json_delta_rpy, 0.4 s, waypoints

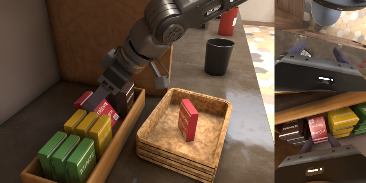R 154 -872 91, 0 -62 -79, 100 0 -1, 61. L 390 -30 227, 0 0 -100, 0 100 0, 110. Camera 563 -631 398, -81 -27 -52, -31 95 0

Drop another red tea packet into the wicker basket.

{"right": {"position": {"x": -0.6, "y": 35.6, "z": 64.9}, "rotation": {"roll": -0.1, "pitch": 0.0, "yaw": -1.5}, "grip": 0.53}, "left": {"position": {"x": -0.2, "y": 0.6, "z": 0.2}, "rotation": {"roll": -0.1, "pitch": 0.0, "yaw": 0.0}}}
